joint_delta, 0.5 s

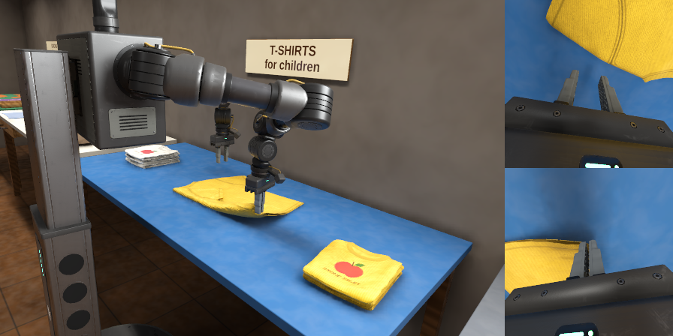R joints 81 33 -109 112 -70 -16 61, 432 -223 72, 0 0 -100, -96 -29 0, 4. L joints 82 25 -103 61 -72 1 43, 619 286 87, 0 0 -100, -100 -9 0, 33. Torso joints 817. Base. Camera -254 -1024 544, 60 74 -30, 79 -62 5

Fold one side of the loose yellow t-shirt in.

R512430465356488646441502 L501501500501499500501501
